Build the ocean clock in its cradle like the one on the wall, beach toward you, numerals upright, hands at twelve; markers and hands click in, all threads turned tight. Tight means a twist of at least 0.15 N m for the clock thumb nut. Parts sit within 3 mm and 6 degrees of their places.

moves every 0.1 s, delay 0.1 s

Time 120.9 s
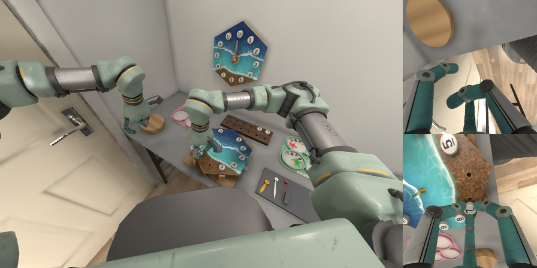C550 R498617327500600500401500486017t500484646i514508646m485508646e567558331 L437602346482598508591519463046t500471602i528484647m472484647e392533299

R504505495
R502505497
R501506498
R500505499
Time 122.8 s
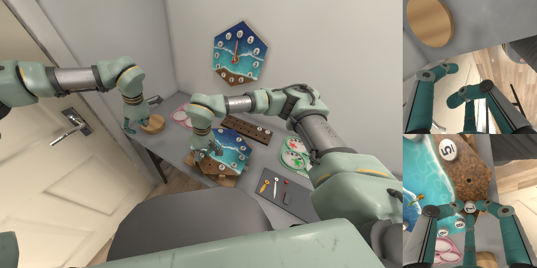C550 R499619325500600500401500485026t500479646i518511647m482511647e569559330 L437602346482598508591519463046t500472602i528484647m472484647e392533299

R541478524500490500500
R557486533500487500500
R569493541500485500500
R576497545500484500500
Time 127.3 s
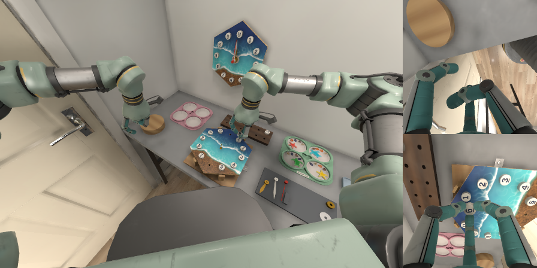C550 R538609343501600501413501451017t500483646i514508646m485508646e604546315 L436602346482598508591519463046t500471602i528484647m472484647e391533299

R427499442499513501500
R432504445499512501500
R439511451500511500500
R453518462500509500500
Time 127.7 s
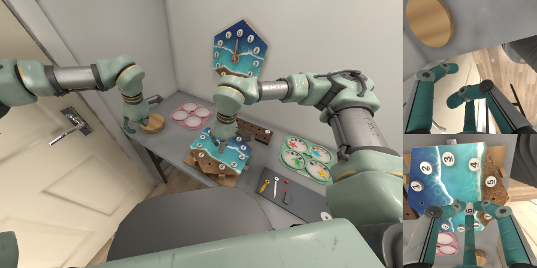C550 R515609325500600500407501463017t500483646i514508646m485508646e588548325 L437601346482598508591519463046t500472602i528484647m472484647e392532299

R470523475500507501500
R486520487
hold
hold
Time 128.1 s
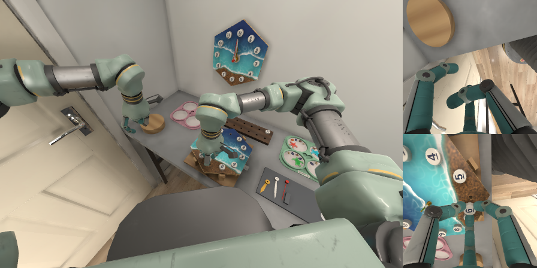C550 R506615317500600500405500470017t500483646i514508646m485508646e575554330 L437601346482598508591519463046t500471602i528484647m472484647e392532299

R500501499500501500500
hold
hold
R503501495
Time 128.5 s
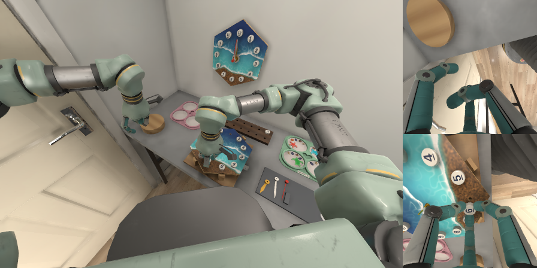C550 R505616317500600500404500471017t500483646i514508646m485508646e574556330 L436601346482598508591519463046t500472602i528484647m472484647e392532299

R506503492500499500500
R507505492
R505505495
R502506498
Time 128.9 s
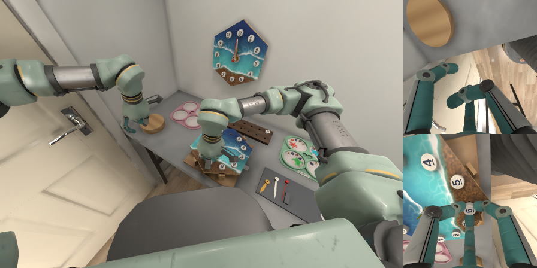C550 R507618316500600500404500470017t500483646i514508646m485508646e575556329 L437601346482598508591519463046t500472602i528484647m472484647e392532299

R501506499
R500505499
R500504499
hold
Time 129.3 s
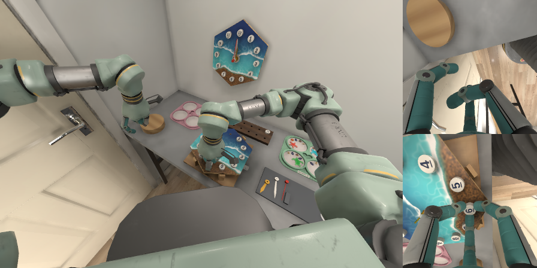C550 R507620316500600500404500470017t500483646i514508646m485508646e575558329 L436601346482598508591519463046t500471602i528484647m472484647e392532299

hold
hold
hold
hold
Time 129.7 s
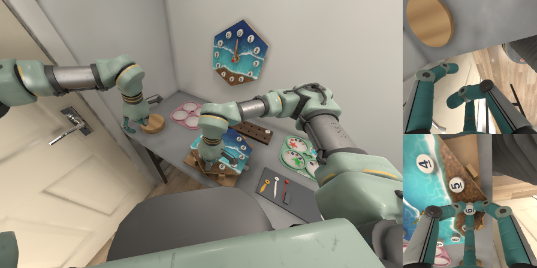C550 R507620316500600500404500470017t500483646i514508646m485508646e575558329 L437601346482598508591519463046t500472602i528484647m472484647e392532299

Rt500505498i493497497m507496497
R501500499t500499500i499500500m501500500
R501499499t500498500i501501500m499501500
R501497499t500497500i502501500m498501500
R500489499t500497500i503502500m497502500
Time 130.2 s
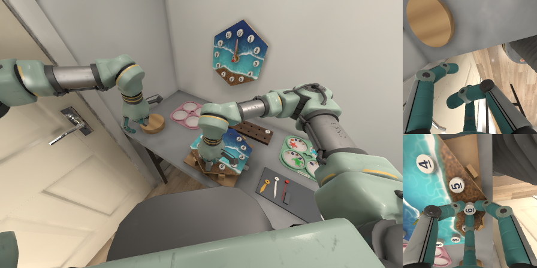C550 R507620316500600500404500470021t500481646i516509647m483509647e575559329 L437601346482598508591519463046t500471602i528484647m472484647e392532299

R502481500t500495500i505503500m496503500
R511474506
R523473514500501500500
R542479526500502500500
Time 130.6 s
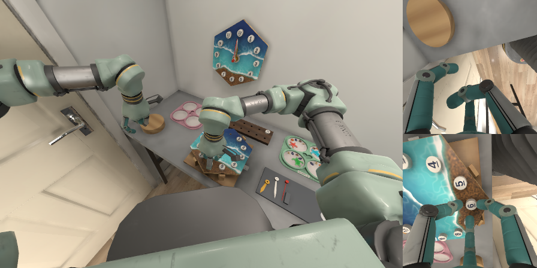C550 R508615317500600500405500470030t500477646i520511647m480512647e576556329 L437601346482598508591519463046t500471602i528484647m472484647e392532299

R558486536
R570493544500503500500
R576496548
R579498550500503500500
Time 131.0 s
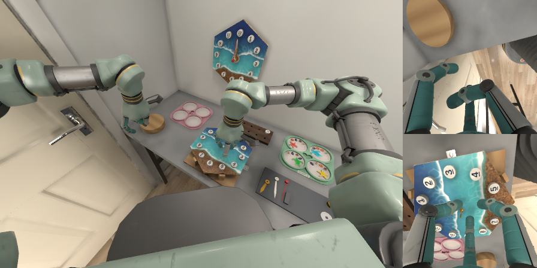C550 R523611326500600500404500472032t500476646i521512647m479512647e593551322 L437601346482598508591519463046t500471602i528484647m472484647e392532299

R580498550
R580499550501503500500
R579499550e533493471
R580499550501503499500
